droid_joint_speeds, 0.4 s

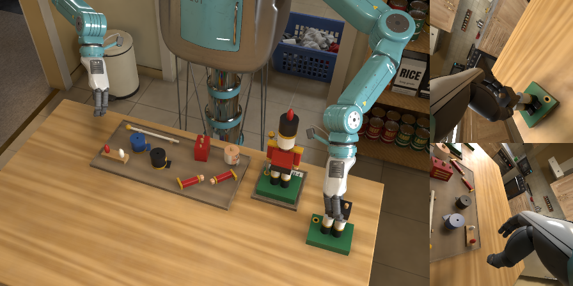R joints 49 53 -60 119 42 -64 15, 461 -203 1081, 17 -19 -97, 74 67 0, 55, tips 15 12 124, 21 81 125, 4 82 125. L joints 52 68 -68 86 42 -47 31, 507 507 1028, -2 30 -95, -100 -4 1, 37, tips 14 -21 124, 21 -72 125, 4 -73 125. Torso joints 481. Base. Camera 1231 488 1972, -62 -27 -73, -39 92 -1

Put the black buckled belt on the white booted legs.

[0.00, 0.00, 0.00, 0.00, 0.00, 0.00, 0.00, 0.43, 0.000, 0.000, 0.000, 0.000, 0.000, 0.000, 0.000, 0.000, 0.000, -0.02, -0.03, 0.00, -0.03, -0.03, 0.02, 0.03, 0.77, 0.000, 0.000, 0.000, 0.000, 0.000, 0.000, 0.000, 0.000, 0.000, 0.000, 0.000, 0.000, 0.000]
